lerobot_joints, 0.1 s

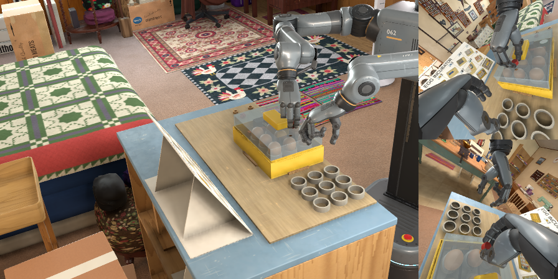R joints 71 62 -62 104 80 -57 17, 636 -98 951, 0 1 -100, 74 67 0, 13, tips 17 31 123, 25 61 125, 6 61 125, -14 43 56. L joints 95 49 -85 77 113 -50 -14, 696 53 973, 0 0 -100, -56 83 0, 51, tips 17 -13 124, 27 -80 124, 6 -80 125, -13 -40 67. Torso joints 562. Base. Camera 1677 761 1704, -54 -67 -51, -74 66 -9
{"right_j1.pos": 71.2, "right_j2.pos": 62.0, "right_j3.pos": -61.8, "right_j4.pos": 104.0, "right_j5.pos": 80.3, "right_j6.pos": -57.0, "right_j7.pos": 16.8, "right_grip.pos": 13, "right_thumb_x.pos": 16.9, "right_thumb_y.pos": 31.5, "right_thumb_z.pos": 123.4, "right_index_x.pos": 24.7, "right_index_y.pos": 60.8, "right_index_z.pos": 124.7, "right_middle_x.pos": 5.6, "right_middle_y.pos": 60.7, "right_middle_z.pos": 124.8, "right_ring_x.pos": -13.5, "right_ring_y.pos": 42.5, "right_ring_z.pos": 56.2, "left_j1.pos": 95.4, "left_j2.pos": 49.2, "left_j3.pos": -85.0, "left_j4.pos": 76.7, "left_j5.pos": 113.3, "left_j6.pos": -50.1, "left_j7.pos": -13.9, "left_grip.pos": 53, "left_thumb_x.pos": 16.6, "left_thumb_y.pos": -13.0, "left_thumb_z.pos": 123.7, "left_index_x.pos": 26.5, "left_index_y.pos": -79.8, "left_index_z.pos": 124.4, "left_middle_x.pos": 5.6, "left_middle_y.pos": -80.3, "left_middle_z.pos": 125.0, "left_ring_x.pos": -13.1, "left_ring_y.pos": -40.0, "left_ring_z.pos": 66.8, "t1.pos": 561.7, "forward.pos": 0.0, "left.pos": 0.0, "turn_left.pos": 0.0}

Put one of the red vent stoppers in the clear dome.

{"right_j1.pos": 70.8, "right_j2.pos": 61.8, "right_j3.pos": -62.0, "right_j4.pos": 103.4, "right_j5.pos": 80.1, "right_j6.pos": -56.6, "right_j7.pos": 16.4, "right_grip.pos": 0, "right_thumb_x.pos": 18.7, "right_thumb_y.pos": 49.1, "right_thumb_z.pos": 117.6, "right_index_x.pos": 23.7, "right_index_y.pos": 52.7, "right_index_z.pos": 122.2, "right_middle_x.pos": 5.6, "right_middle_y.pos": 50.5, "right_middle_z.pos": 120.6, "right_ring_x.pos": -13.4, "right_ring_y.pos": 41.9, "right_ring_z.pos": 56.6, "left_j1.pos": 95.4, "left_j2.pos": 49.2, "left_j3.pos": -85.0, "left_j4.pos": 76.7, "left_j5.pos": 113.4, "left_j6.pos": -50.1, "left_j7.pos": -13.9, "left_grip.pos": 52, "left_thumb_x.pos": 16.8, "left_thumb_y.pos": -12.7, "left_thumb_z.pos": 123.7, "left_index_x.pos": 26.4, "left_index_y.pos": -79.5, "left_index_z.pos": 124.5, "left_middle_x.pos": 5.6, "left_middle_y.pos": -80.4, "left_middle_z.pos": 124.9, "left_ring_x.pos": -13.1, "left_ring_y.pos": -40.0, "left_ring_z.pos": 66.9, "t1.pos": 561.7, "forward.pos": 0.0, "left.pos": 0.0, "turn_left.pos": 0.0}
